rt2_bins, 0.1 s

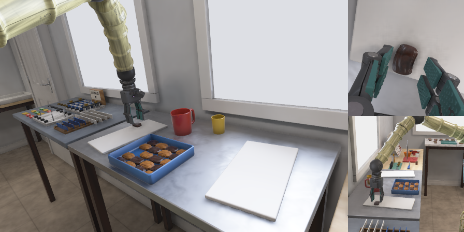R 790 175 54, 1 1 -100, -100 8 -1, 50. Base. Camera 193 -710 391, 67 68 -32, 68 -73 -12

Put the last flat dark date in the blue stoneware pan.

0 129 128 123 128 128 127 142 128 128 128
